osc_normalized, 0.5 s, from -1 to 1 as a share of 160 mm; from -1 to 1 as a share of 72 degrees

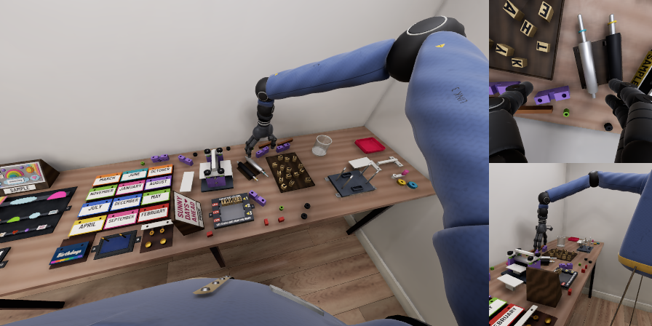R 824 43 108, 1 1 -100, -53 85 0, 131, tips 0 -77 177, 15 76 178, -15 76 178. Base. Camera 136 11 755, 66 12 -75, 18 -98 0

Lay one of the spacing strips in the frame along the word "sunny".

[0.684, -0.124, -0.069, 0.001, -0.008, 0.040, -0.71, 0.000, 0.000, 0.000, 0.000, 0.000, 0.000, 0.000, 0.000, 0.000, 0.000, 0.000, 0.000]
